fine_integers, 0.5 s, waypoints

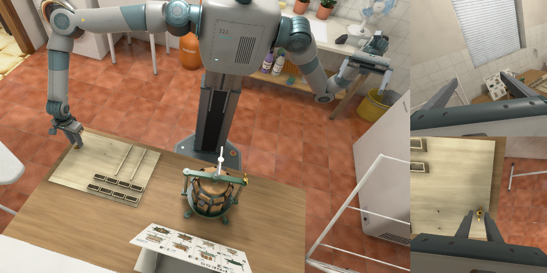R 345 -704 48, 0 1 -100, -28 -96 -1, 34. L 322 430 606, 87 -49 -7, -49 -86 -16, 128. Base. Camera 1039 -125 1148, -60 4 -80, -7 99 11
34475,-70431,4839,-30999,4381,-53,3406,32222,43033,60594,20237,-7039,19637,12800,0,0,0

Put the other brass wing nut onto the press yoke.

34340,-70846,2265,-31099,4405,4,3481,32172,43078,60585,20221,-7032,19661,12800,-1,4,3
